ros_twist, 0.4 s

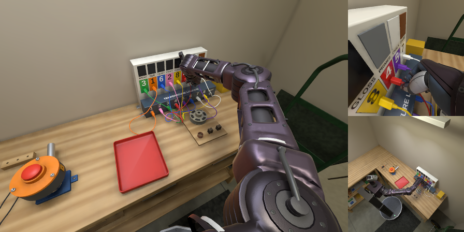R 603 -495 130, 58 4 -81, -21 -96 -20, 0, tips 11 34 104, 13 46 106, 6 36 59, -8 34 53, -18 33 48. Base. Head -37 46. Camera 113 -26 550, 56 -43 -71, -60 -80 1

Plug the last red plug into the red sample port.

twist: {linear: {x: 0.014, y: 0.005, z: 0.003}, angular: {x: 0.00, y: -0.01, z: 0.00}}
gripper: {position: 0.000}
thumb: {thumb_x: 0.000, thumb_y: 0.000, thumb_z: 0.000}
index: {index_x: 0.000, index_y: 0.000, index_z: 0.000}
middle: {middle_x: 0.000, middle_y: 0.000, middle_z: -0.007}
ring: {ring_x: 0.000, ring_y: 0.000, ring_z: -0.006}
little: {little_x: 0.000, little_y: 0.000, little_z: -0.005}
cmd_vel: {linear: {x: -0.001, y: 0.000}, angular: {z: -0.003}}
head: {pan: 0.00, tilt: 0.00}
